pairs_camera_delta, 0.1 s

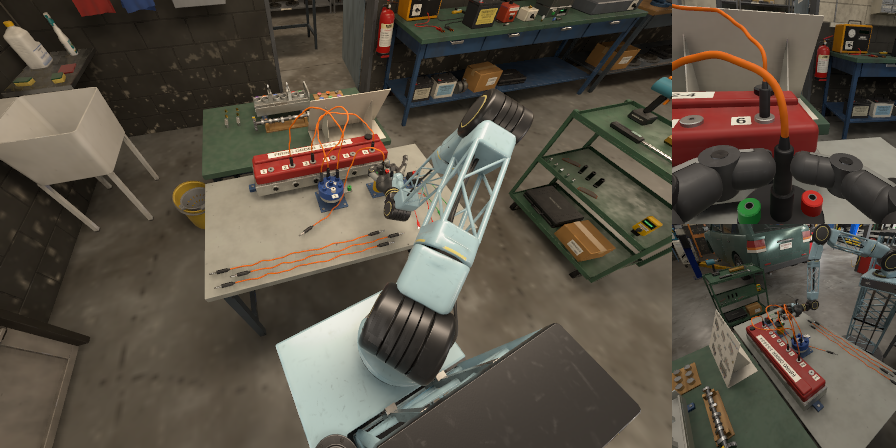R 217 -268 1184, -7 -77 63, 100 -6 5, 10, tips 0 -18 156, 30 94 177, 0 15 160, -30 95 176. Base. Camera 973, 0 -59 -81

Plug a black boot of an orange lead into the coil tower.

position x=+4 y=+1 z=-44 grip=+10 thumb thumb_x=+0 thumb_y=-4 thumb_z=+1 index index_x=+0 index_y=+13 index_z=-7 middle middle_x=+0 middle_y=+6 middle_z=+0 ring ring_x=+0 ring_y=+15 ring_z=-8
